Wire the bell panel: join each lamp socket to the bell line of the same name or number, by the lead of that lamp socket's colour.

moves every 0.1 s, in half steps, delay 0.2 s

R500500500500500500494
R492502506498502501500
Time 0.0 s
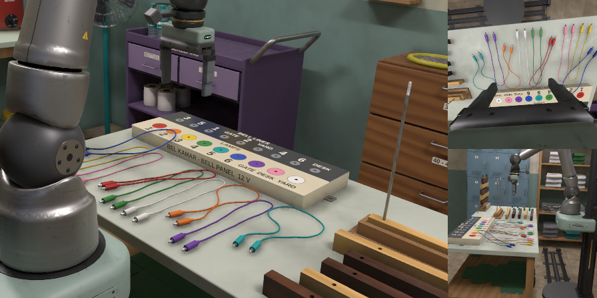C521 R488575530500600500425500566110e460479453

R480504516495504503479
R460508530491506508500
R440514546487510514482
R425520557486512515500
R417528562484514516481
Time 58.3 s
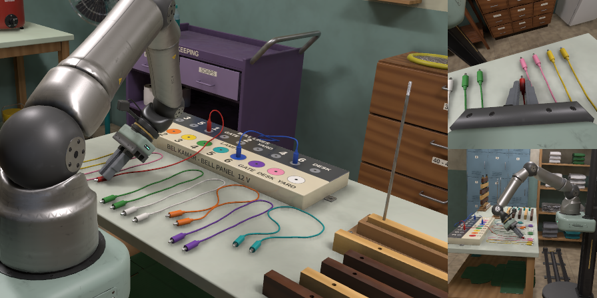C521 R440636548439567458443500582012e471531511

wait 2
R501486502501498497500
R501470504504496495500
R502452511509494489500
R504438517512492482500
R507432524516488477500
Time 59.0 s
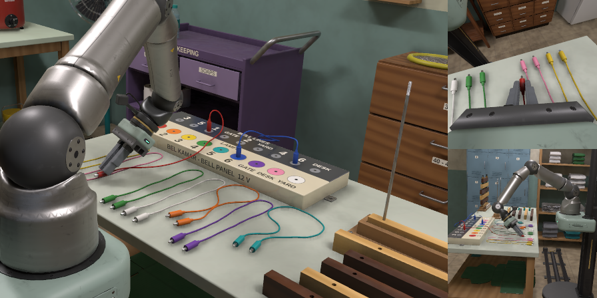C521 R440632548442570458442500581011e470528510

R510436532520486476500
R513440540520486476500
R515444546522486475500
R516450552522486475500
R517454556523486477500
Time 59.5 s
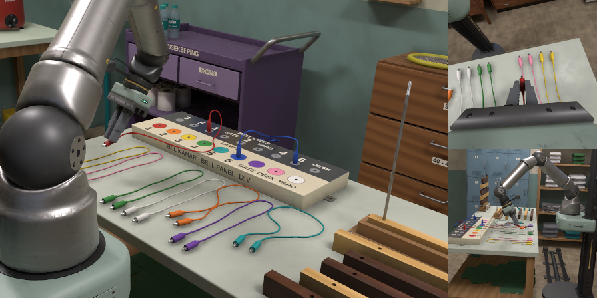C521 R443615557463587467433500574011e461513503

R519460560524486479500
R520466561526486477500
R520470564526486477500
R521474566527486479500
R522480567527486479500
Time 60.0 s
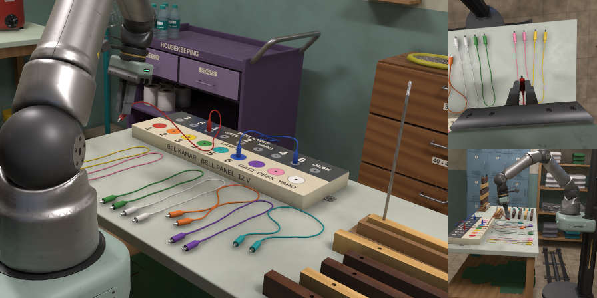C521 R448603573487598485423500564011e453508500

R522484570527486479500
R522490570526486482500
R520494568527486483500
R523500569529486482500
R522506570530486484500
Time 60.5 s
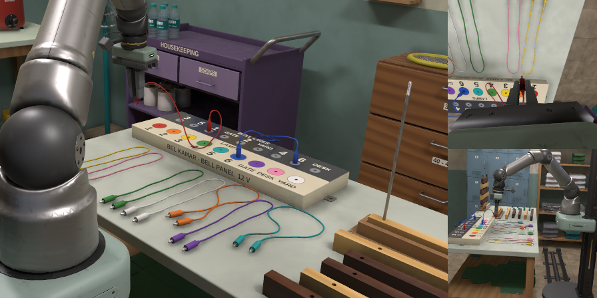C521 R454599592506599509415500553011e448510501

R520514568530486484500
R521520566530486484500
R519530562531486486500
R520540557531486488500
R516550547531486488500
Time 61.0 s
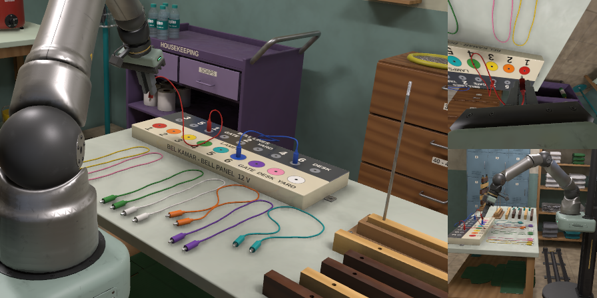C521 R460602611517591538409500542011e445514505

R512558538529488490500
R508558526525490490500
R507552514518492495500
R502538506511496498500
R501522502
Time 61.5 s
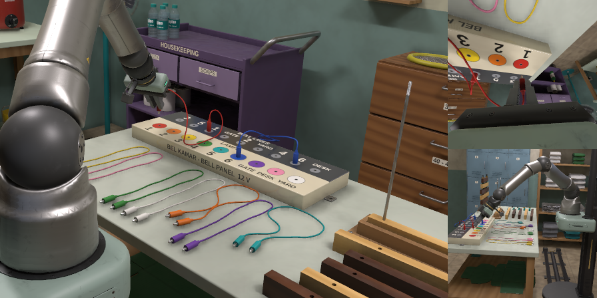C521 R463616622520576561405500531011e442522510

R500510500
R502504499
hold
hold
hold
R502510499
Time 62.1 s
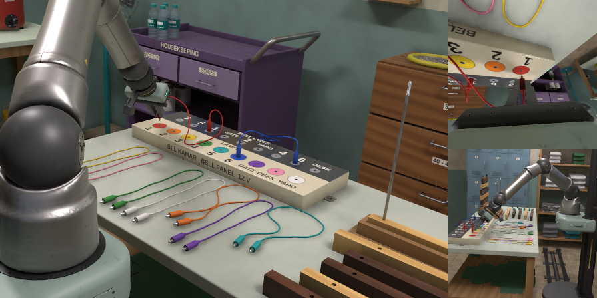C521 R464621622520574564405500530011e440525511

R502520499
R501524497
R499520498
R499518498
R499522498
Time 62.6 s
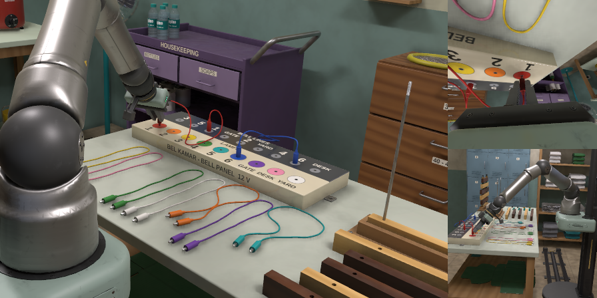C521 R464625622520574564405500530011e439527512

R499526498
R499528498
R499526498
hold
R499510498
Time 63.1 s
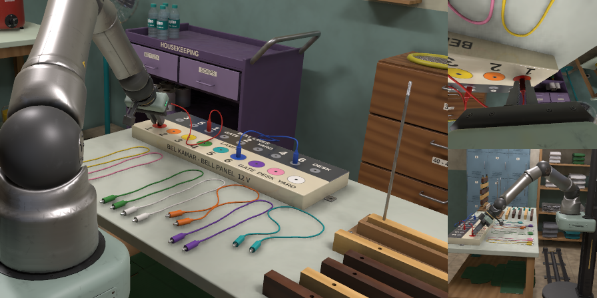C521 R464627622520573565405499530011e438529513

R499496498
R499492498
hold
hold
R500498500
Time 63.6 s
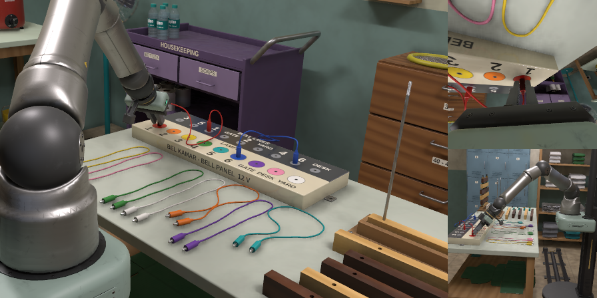C521 R464627622520575564405500530011e439529513

R500502500502498499514
hold
R500502500500500500500
hold
R500502500
hold
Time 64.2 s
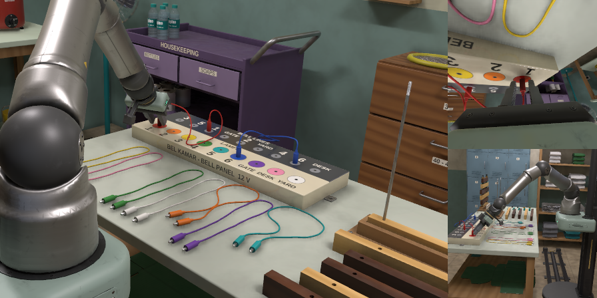C521 R464627622520574564405500530025e439529513

hold
hold
R497486492
R491472484
R483454473496502501500
R478444461488504504500
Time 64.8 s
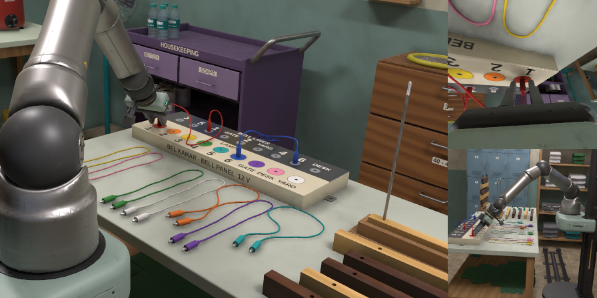C521 R464626621520574564405500530025e439528513

R474442455480508506500
R471450454475510510500
R464460455469510512500
R463464453467512513500
R460470452467512513500
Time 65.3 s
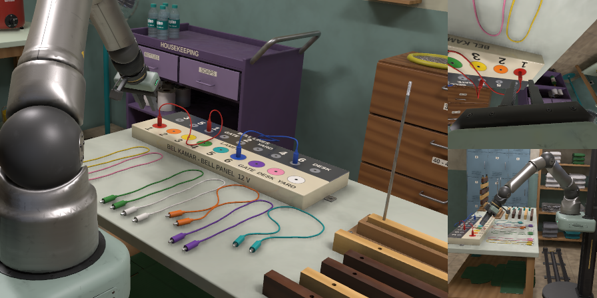C521 R457612611519583553406500535025e439514504

R457474452469512514500
R454480451469512514500
R453484450468512517500
R452488451468512517500
R452490451470512516500
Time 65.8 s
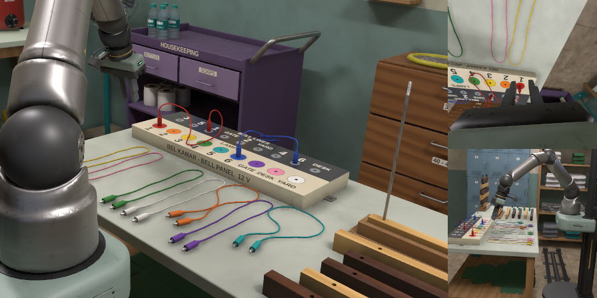C521 R446604598512596525411500545025e440510501

R449496450471510518500
R450502449471510518500
R453508452471512518500
R450512452470512520500
R451516454470512520500
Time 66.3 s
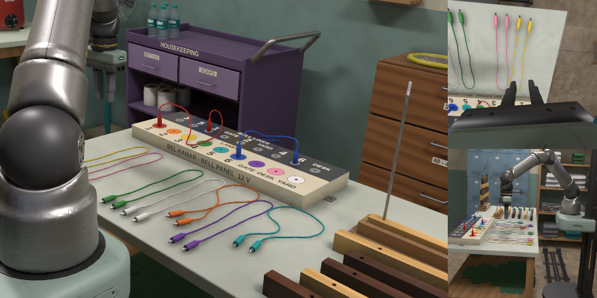C521 R432601584497600496416500554025e441511502

R451520454473512521500
R452528455475512520500
R456532457473510521500
R459542462474510523500
R462548466474512523500
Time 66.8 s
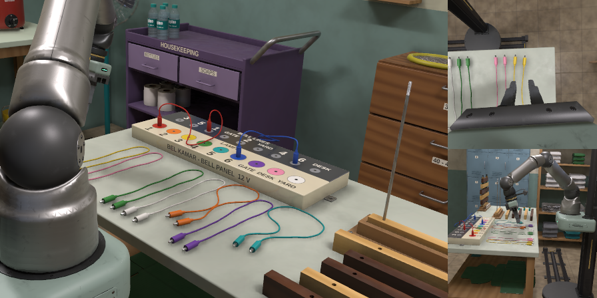C521 R419606571477593472423500563025e443515505

R467554469474512523500
R474558477477512523500
R483560483479510522500
R489558488484508519500
R493546493489506512500
